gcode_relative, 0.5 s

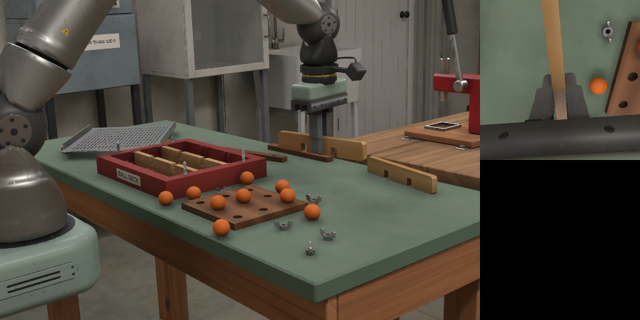R 581 -102 88, 1 0 -100, -99 -15 -1, 11. Base. Camera -275 -988 369, 58 78 -24, 79 -61 -5

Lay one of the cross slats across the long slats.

G91 G1 X-40.0 Y112.9 Z11.6 A-0.3 B0.1 C26.1 S0.3
